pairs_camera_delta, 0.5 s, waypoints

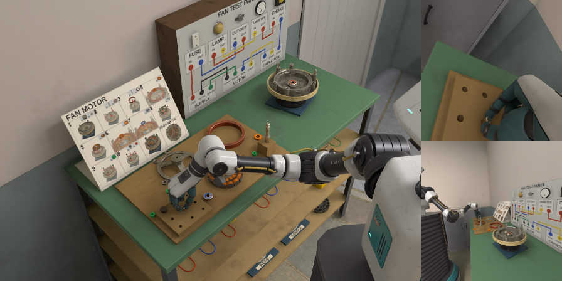R -87 211 1345, 0 75 66, -92 26 -30, 0, tips 15 37 124, 16 57 125, 6 44 69, -10 40 61, -21 40 55. Base. Camera 1098, -4 -74 -67

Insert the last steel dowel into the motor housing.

position x=-1 y=-8 z=-7 thumb thumb_x=+2 thumb_y=+8 thumb_z=-2 index index_x=+1 index_y=-8 index_z=-2 middle middle_x=+0 middle_y=+0 middle_z=-6 ring ring_x=+0 ring_y=+1 ring_z=-3 little little_x=+0 little_y=+1 little_z=-3 | base forward=+0 left=+0 turn_left=+0.0
